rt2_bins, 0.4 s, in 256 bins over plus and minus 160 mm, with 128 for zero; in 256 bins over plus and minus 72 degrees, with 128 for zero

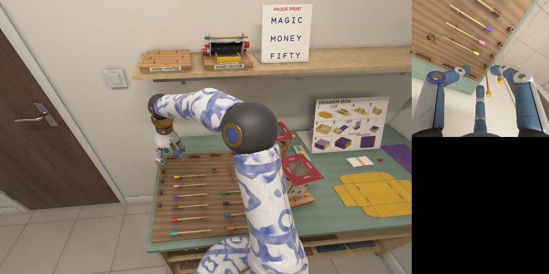R 503 284 1014, 6 4 -100, -2 100 4, 44, tips 0 -30 147, 26 15 146, -26 15 146. Base. Head -2 43. Camera 23 149 1564, 73 -2 -68, -3 -100 0

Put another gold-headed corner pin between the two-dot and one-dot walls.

0 129 171 123 128 127 139 176 128 128 128 128 128 128 128 128 128 128 128 128 128 128
